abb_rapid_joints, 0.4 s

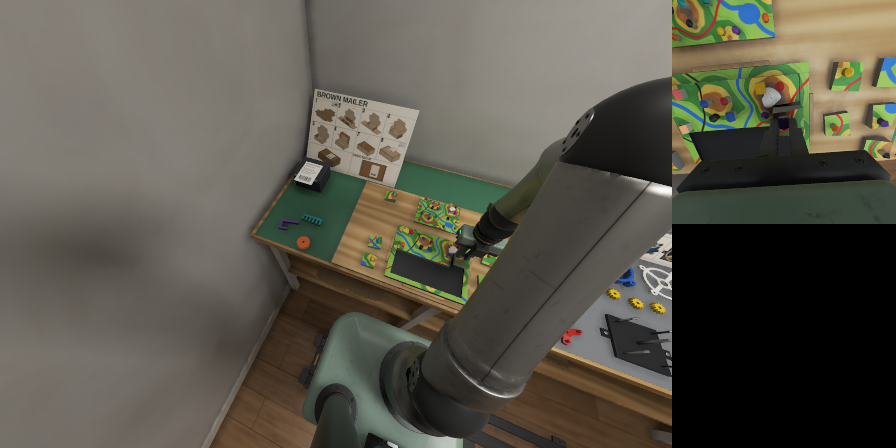R joints -1 26 -15 127 14 29 -25, 426 -86 80, 0 0 -100, 0 -100 0, 14. Torso joints 526. Base. Camera -2 176 724, 51 20 -84, 37 -93 0
MoveAbsJ [-1.1,25.8,-15.5,127.2,13.7,28.7,-24.8], vmax, fine, tool0;
g_MoveTo 13.5;
Set_torso [525.9];
Set_base [0.0,0.0,0.0];

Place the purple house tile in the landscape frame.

MoveAbsJ [0.1,28.2,-14.1,127.5,14.9,26.0,-25.9], vmax, fine, tool0;
g_MoveTo 0.0;
Set_base [0.0,0.1,0.0];
